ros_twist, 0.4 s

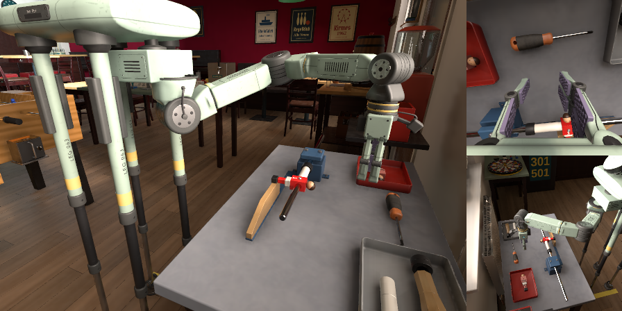R 763 62 896, 0 -1 -100, -13 -99 1, 53. Base. Camera 700 -639 1177, -39 85 -36, 91 41 -1

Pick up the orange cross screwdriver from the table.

twist: {linear: {x: 0.084, y: 0.028, z: 0.003}, angular: {x: 0.01, y: 0.01, z: 1.93}}
gripper: {position: 0.053}
cmd_vel: {linear: {x: 0.000, y: 0.000}, angular: {z: 0.000}}
